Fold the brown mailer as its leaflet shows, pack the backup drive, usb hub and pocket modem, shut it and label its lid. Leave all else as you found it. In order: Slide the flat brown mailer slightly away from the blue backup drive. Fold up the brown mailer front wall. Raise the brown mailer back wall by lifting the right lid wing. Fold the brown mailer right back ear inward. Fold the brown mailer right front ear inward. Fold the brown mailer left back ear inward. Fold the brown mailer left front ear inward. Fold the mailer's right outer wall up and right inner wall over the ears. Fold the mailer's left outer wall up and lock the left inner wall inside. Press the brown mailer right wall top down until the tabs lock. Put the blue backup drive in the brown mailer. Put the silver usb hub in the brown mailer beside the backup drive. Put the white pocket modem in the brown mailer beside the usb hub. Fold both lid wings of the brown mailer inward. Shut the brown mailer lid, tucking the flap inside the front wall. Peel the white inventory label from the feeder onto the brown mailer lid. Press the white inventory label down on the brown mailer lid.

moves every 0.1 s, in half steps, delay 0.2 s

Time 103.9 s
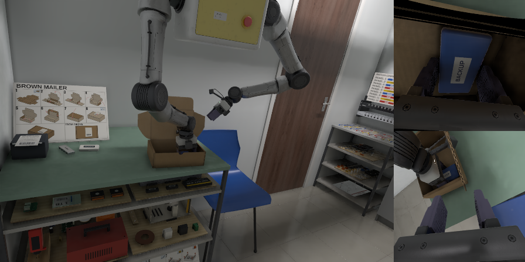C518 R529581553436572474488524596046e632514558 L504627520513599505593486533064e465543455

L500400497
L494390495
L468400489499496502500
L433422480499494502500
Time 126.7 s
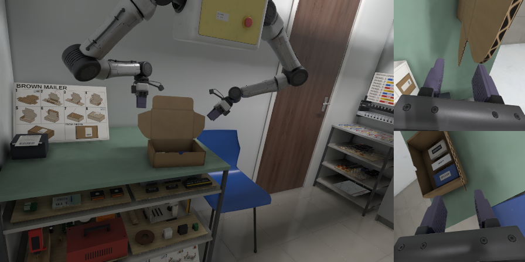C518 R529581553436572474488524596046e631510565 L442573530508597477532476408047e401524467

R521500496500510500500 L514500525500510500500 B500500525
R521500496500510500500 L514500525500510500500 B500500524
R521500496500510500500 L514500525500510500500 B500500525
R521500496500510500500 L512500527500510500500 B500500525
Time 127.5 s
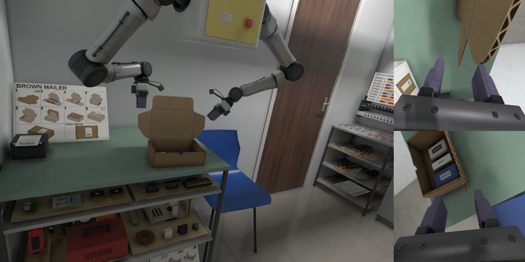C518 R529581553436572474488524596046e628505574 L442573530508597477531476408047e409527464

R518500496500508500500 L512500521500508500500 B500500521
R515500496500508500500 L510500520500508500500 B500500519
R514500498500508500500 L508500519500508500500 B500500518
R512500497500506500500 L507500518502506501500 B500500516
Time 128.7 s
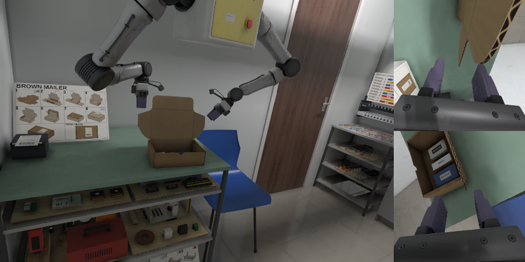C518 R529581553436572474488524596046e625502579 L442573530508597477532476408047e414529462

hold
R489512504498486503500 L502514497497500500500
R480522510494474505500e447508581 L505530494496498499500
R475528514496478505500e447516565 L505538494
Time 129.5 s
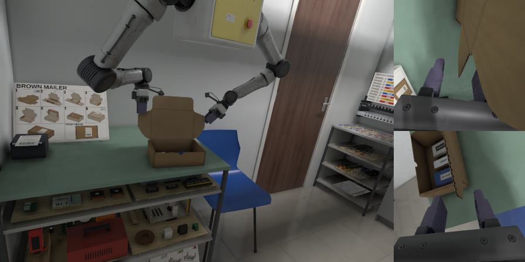C518 R523588553438569464474526593046e615507589 L443582528509596475532474409047e417531461

L501512496
L500502500
R499500502501500498460 L500500503500500500460
R498500499500500500460 L500500500500500500460
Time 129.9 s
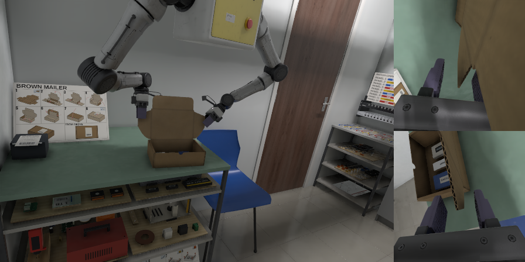C518 R521591552438569463474526593046e613510587 L443585527509597475532474409047e417531460

R498500499500500500460 L500500500500500500460
L500500500
L500500500500500500460
R500500500500500500463 L498500499500500500463
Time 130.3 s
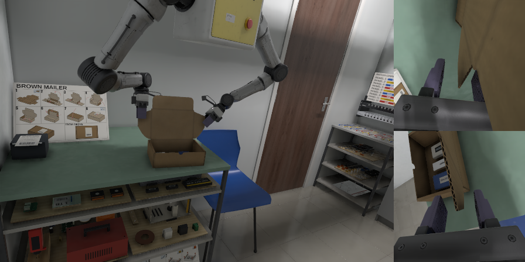C518 R521591552438569463474526593032e613510587 L443585527509597476532474409033e417531460

hold
hold
hold
hold
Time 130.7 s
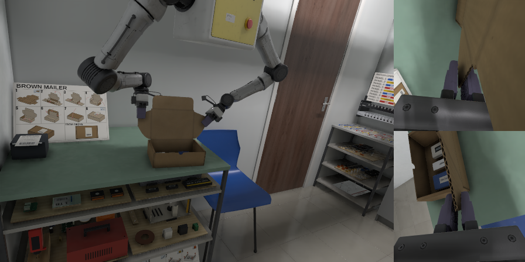C518 R521591552438569463474526593003e613510587 L443585527509597476532474409003e417531460

hold
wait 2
Re488492523
Re480488540
Re476488542
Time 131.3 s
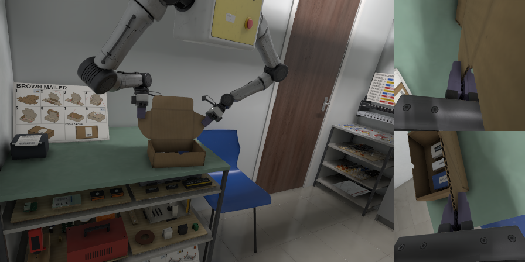C518 R521591552438569464474526593002e612510588 L443585527509597476532474409002e417531460

Re481492536
Re482492531
Re481492528
Re481492526
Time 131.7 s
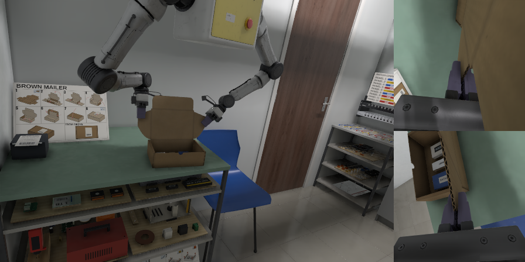C518 R521591552438569464474526593002e608508595 L443585527509597476532474409002e417531460

Re482492524
Re483494522
Re486494519
R500498493501512496500e508504489 L505498494499486504500
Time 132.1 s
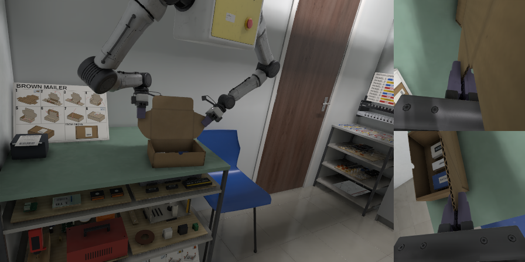C518 R521591552438569464474526593002e604507600 L443585527509597476532474409002e417531460

R500496483503530492500e538518446 L510496487498468509500
R503494472504544491500e555528409 L514494478499456512500
R502494471506548489500 L515494476498452513500
R498494473509550492500 L517494478500448513500
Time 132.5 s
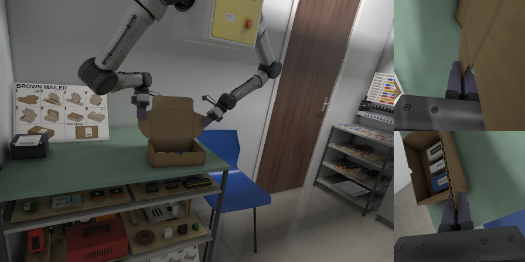C518 R521590549435574480497524597002e610510591 L445584524508597477554476419002e419532457

R496496472510550493500 L521496478504446515500
R496498469512550494500 L525496476505446514500
R494498468514550495500 L525496476506448512500
R493498470514552495500e504524348 L526498479508448513500
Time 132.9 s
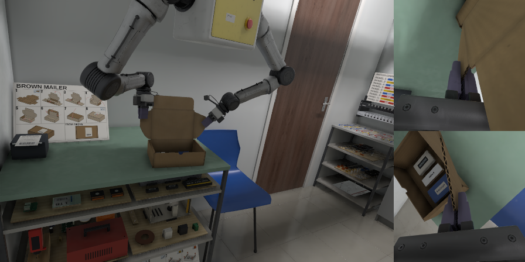C518 R521589544437577505528516595002e619516565 L448583520507598481579483441002e425535449

R492500471512552497500e489520357 L527500480507446510500
R489502474512550497500e477518370 L528500483508446509500
R489502474511550498500e467512370 L528502486508448509500
R488502473511552498500e457510373 L528502486508448509500
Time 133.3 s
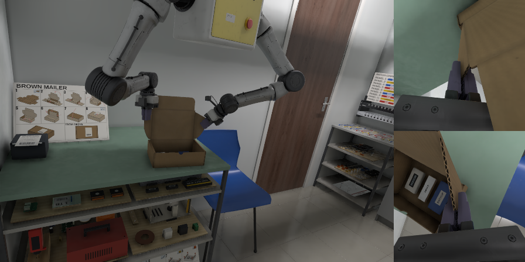C518 R519589538448577538564506577002e618520536 L453583516504599490597494478002e433537441

R485504476510552500500 L528504489510446507500
R484504478510550500500 L529504492511446506500
R483504480510550500500 L528504493511446506500
R488510476516546505500 L527510488520454507500
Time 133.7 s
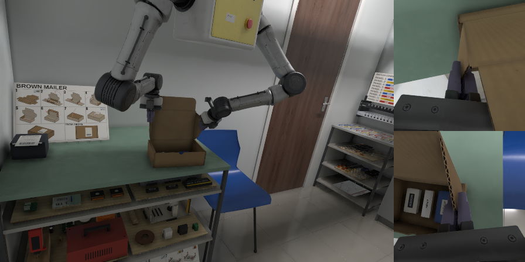C518 R516590534463573558585501552002e608522511 L458584513501600496599499511002e444539435

R494518471529536512500 L526518475533464510500
R505526464541520516500e454520485 L523528462546478512500
R512532464548504516500 L517536458552494517500
R512532474545494514500 L512536461547504518500
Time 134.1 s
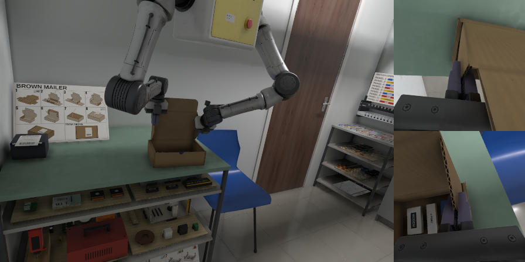C518 R515594527474552582596501529002e596524500 L464588508492597522593500536002e454536421

R508526483536494509500 L507532470536506515500
R506522489528496506500 L504528478527504510500
R506520489525498506500 L503526482524504511500
R506518492519498504500 L504520485518504509500
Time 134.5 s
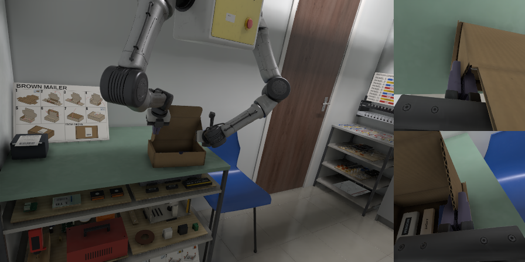C518 R517598524468529590594500533002e588530504 L465593503484588545594500533002e457527406

hold
L502504497
R500500500
hold
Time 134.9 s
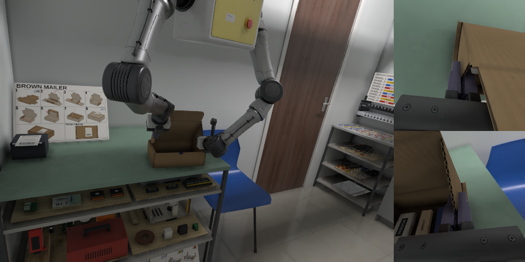C518 R518601523467520592594499534002e584532505 L465595501481583552595502531002e459525403

R500500500500500500500 L500500500500500500500
hold
hold
hold
L500500500500500500521
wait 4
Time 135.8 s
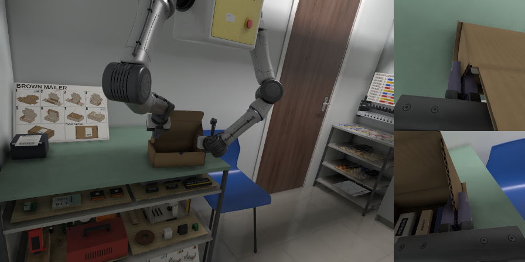C518 R518601523466520592594499534002e584532505 L465595501481583552595502531007e459525403

hold
L503488492500500500511
L509460474500502500500
L514432465497512500514
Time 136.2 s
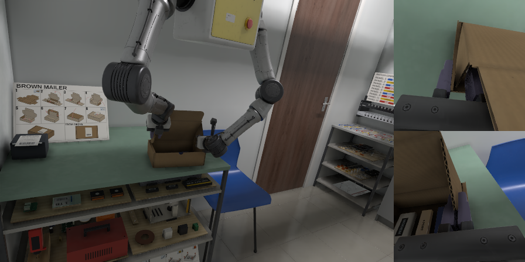C518 R518601523466520592594499534002e584532505 L465595501481583552595502531027e459525403

L510420473488532503500
R500500500 L506420492480550510511
L501428508476560512500
L500436517476564512508
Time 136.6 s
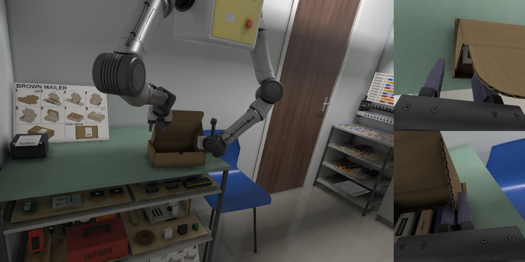C518 R518601523466520592594499534002e584532505 L467581496487586550598505517050e449519398

L497440520474566511500
L500444520474566511506
L509450524473566512500
L522458534473566512500
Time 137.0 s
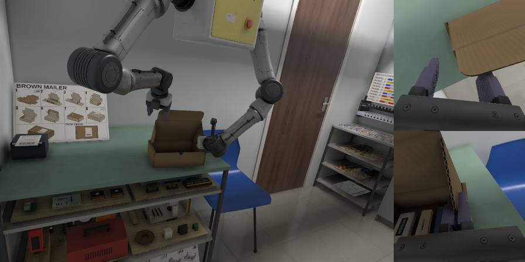C518 R518601522466520592594499534002e584532505 L467567499500594535593512466068e434522409

L543472550474566511500
L560486560474566511500
L574498568474566511500
L574508565476562512503
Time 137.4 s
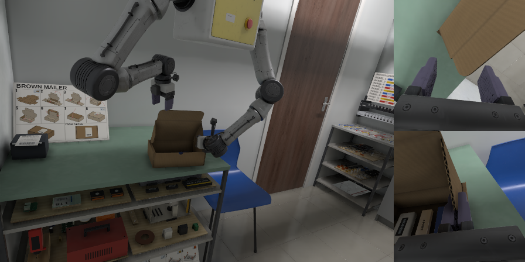C518 R518601522467520592594499534002e584532505 L475561508504599516566509426068e433534433

L563522549480550510500
L546536525485534506500
L529548494493516502500
L518556473
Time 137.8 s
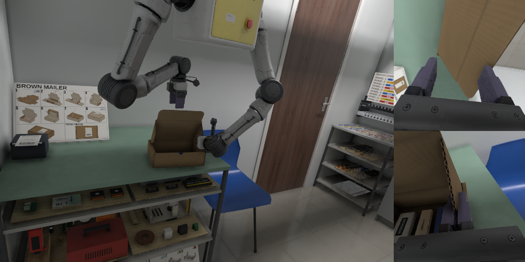C518 R518601523466520592594499535002e584532505 L488565518500600501535501406068e439541456

L512560464
L507566470
L503570482
L500564493500500500488
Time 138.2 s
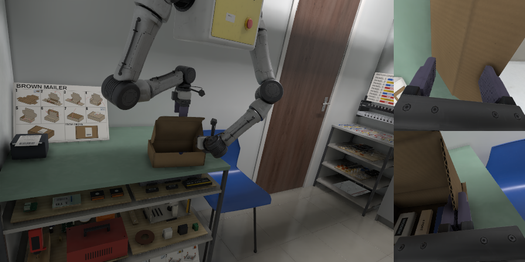C518 R518601522466519592594499534002e584533505 L491574513500600499533499406071e440541451

L499550502494500498500
L496534509496500499476
L495524514512500504500
L493514512522500507500
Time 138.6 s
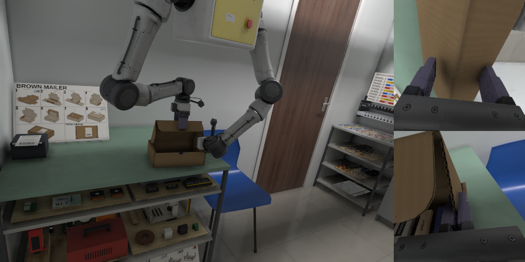C518 R518601523466520592594499534002e584533505 L491585513501600497532496405068e440541450

hold
hold
hold
R500498500500500500510 L500508497506498502497
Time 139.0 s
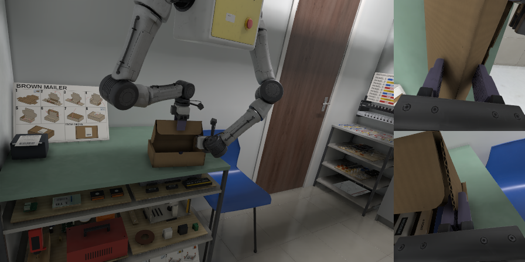C518 R518601523467520592594499534002e584533505 L491587515498600506532507405048e439541449

R500498500500500500522 L498510496510498503494
L499512494514500505500
R501498496 L499514494514500505490
R513494470 L498514496518500506500
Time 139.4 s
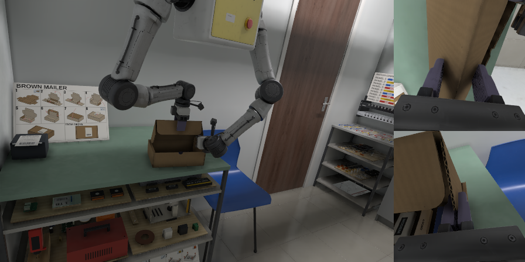C518 R518601523467519592594499534007e584532505 L491588514496599511532512406048e439540447

R528482446 L500518493522498507490
R554462438 L502528487533498512500
R582446457498500499500 L502538484542496517500
R598438483493494492500 L504546481542496514500
